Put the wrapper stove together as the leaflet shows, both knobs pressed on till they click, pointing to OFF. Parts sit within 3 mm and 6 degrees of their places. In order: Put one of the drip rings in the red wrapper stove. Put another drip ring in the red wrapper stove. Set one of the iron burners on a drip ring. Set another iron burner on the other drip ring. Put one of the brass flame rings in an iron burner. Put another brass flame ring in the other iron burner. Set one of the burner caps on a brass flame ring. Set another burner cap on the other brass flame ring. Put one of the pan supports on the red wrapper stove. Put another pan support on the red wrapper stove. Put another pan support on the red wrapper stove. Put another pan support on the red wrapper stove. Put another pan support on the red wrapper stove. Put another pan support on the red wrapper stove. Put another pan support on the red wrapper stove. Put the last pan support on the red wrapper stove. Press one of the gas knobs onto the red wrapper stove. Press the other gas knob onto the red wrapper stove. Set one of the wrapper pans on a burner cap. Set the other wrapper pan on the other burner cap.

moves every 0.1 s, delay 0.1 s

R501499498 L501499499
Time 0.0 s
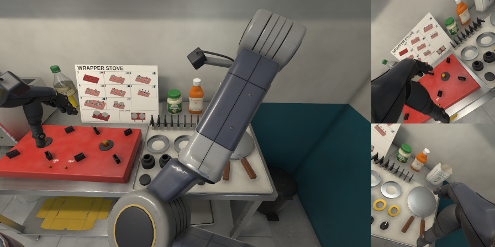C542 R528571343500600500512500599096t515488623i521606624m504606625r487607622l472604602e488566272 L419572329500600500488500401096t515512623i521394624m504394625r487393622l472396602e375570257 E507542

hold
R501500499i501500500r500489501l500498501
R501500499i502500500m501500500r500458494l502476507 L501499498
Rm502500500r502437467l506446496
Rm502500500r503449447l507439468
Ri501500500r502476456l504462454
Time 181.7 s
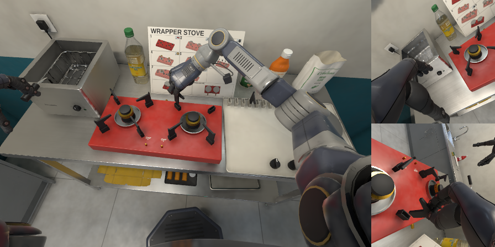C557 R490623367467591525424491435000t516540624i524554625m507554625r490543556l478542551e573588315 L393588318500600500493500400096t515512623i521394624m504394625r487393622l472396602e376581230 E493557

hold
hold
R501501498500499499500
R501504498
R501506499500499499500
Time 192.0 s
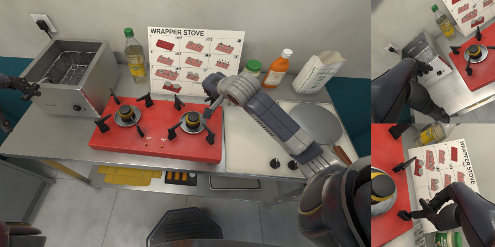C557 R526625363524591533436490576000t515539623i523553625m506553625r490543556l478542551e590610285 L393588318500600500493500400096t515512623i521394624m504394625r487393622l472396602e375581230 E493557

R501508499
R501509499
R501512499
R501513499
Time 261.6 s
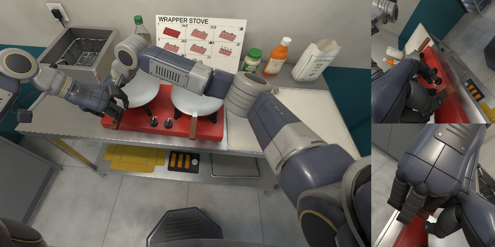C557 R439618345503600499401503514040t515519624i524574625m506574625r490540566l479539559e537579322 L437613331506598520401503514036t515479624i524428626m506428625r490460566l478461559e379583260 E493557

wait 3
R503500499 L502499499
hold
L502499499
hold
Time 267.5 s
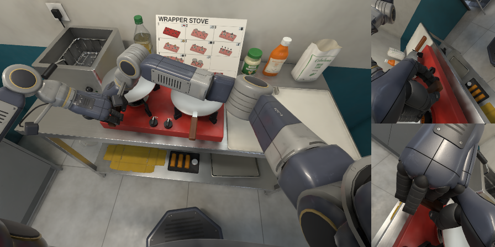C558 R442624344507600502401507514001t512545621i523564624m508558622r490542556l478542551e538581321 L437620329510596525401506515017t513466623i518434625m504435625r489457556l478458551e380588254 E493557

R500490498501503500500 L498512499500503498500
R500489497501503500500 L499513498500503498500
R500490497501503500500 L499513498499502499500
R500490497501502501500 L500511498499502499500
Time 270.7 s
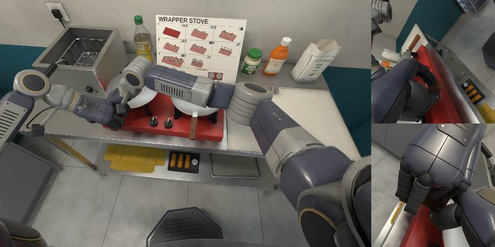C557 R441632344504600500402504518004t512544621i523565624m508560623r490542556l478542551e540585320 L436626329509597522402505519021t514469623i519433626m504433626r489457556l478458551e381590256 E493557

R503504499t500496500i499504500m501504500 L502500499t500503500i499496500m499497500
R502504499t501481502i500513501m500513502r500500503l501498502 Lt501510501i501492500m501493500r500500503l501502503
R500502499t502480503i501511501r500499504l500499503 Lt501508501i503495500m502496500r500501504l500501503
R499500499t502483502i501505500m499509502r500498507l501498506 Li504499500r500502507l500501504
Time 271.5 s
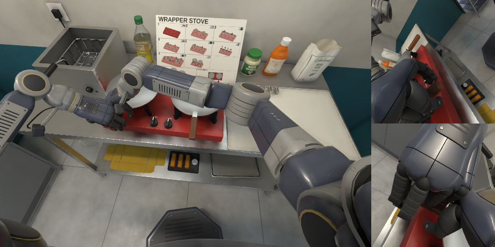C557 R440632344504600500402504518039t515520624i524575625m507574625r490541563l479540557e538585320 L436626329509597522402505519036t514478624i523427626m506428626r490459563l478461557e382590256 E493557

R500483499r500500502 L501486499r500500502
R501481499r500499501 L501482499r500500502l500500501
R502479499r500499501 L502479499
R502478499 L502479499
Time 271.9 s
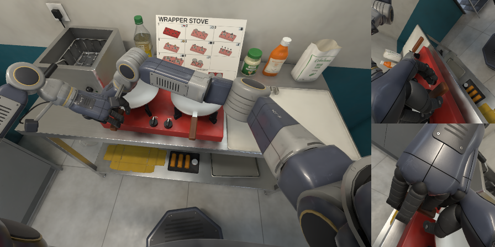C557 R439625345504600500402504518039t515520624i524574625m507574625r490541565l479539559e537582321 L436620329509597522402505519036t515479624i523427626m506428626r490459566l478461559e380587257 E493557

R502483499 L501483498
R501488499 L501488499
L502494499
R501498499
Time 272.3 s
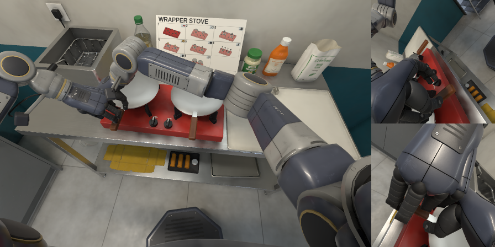C557 R439618345504600500402504518039t515520624i524574625m507574625r490540566l479539559e537579322 L436614329509597522402505519036t515478624i523427626m506428626r490459566l478461559e379584258 E493557

L501499499
hold
R503498498 L500498498
R510495497e509497502 L496496493
R520492495 L490493487
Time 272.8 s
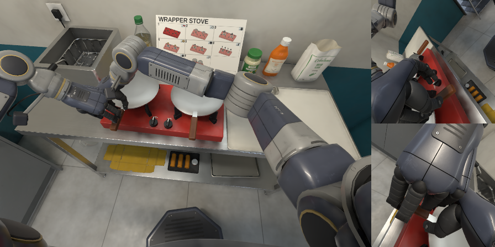C557 R439618344504600500402504518039t515520624i524574625m507574625r490540566l479539559e537579322 L436613329509597522402505519036t515478624i523427626m506428626r490459566l478461559e379584258 E493557

R532486492 L483488480e493494481
R542481489 L477484473
R549478488 L471481467
R554477487e546499497 L469479464
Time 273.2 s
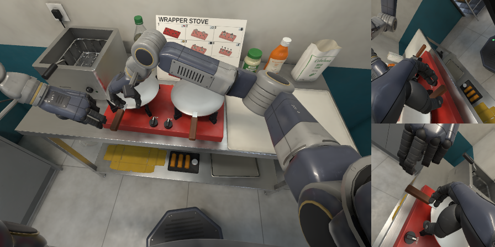C557 R455611341504600501402503518039t515520624i524574625m507574625r490540566l479539559e550579323 L426608319509597522402505519036t515478624i523427626m506428626r490459566l478461559e377583249 E493557

R556476487e547498494 L471480467
R555476488e544498491 L475484472
R550478489e538497490 L482488480e498491483
R544481490e532497489 L489492487e497487488
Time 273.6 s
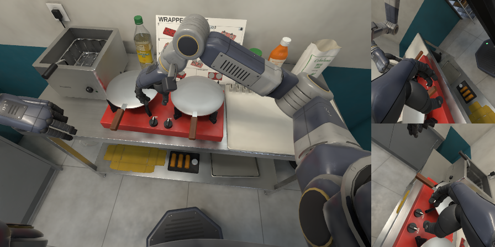C557 R478601336503600501402503518039t515520624i524574625m507574625r490540566l479539559e570579320 L414600306509597522402505518036t515478624i523427626m506428626r490459566l478461559e375581235 E493557

R533486493 L495496493e497489493
R521490495 Le499497500
R511495497
hold
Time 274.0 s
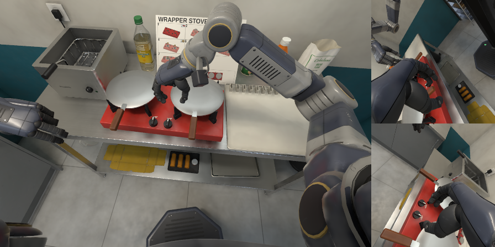C557 R490595334504600501402503518039t515520624i524574625m507574625r490540566l479539559e581578316 L411598304509597522402505519036t515478624i523427626m506428626r490459566l478461559e374577231 E493557

hold
hold
hold
hold
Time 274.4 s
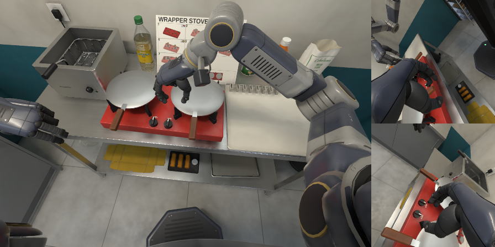C557 R491596334504600500402504518039t515520624i524574625m507574625r490540566l479539559e582578316 L411598304509597522402505519036t515478624i523427626m506428626r490459566l478461559e374577231 E493557

R501499499
hold
hold
hold
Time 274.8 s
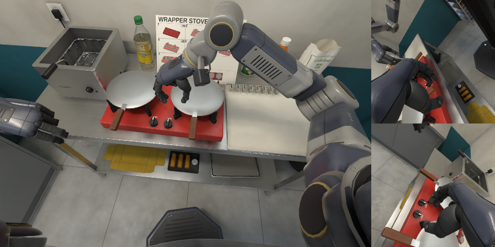C557 R491595334504600500402504518039t515520624i524574625m507574625r490540566l479539559e582578316 L411598304509597522402505519036t515478624i523427626m506428626r490459566l478461559e374577231 E493557

hold
hold
hold
hold
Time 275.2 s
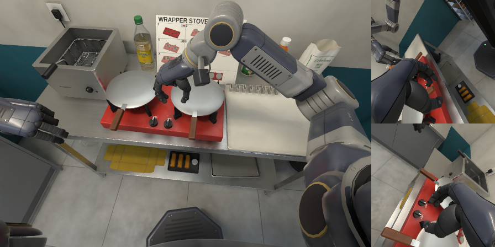C557 R491595334504600500402504518039t515520624i524574625m507574625r490540566l479539559e582578316 L411598304509597522402505519036t515478624i523427626m506428626r490459566l478461559e374577231 E493557

done
